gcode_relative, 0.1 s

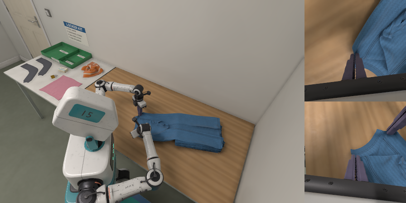R 277 253 50, -24 51 -83, 88 47 4, 3. L 325 438 47, 1 0 -100, 48 -88 1, 4. Base. Camera 286 -515 1129, 10 70 -70, 99 -13 2

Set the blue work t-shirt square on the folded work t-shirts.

T1 G91 G1 X-0.8 Y-2.3 Z0.2 A0.1 B0.1 C0.1 S0.6
T2 G91 G1 X-1.7 Y-2.0 Z0.2 A0.0 B0.1 C0.1 S1.1
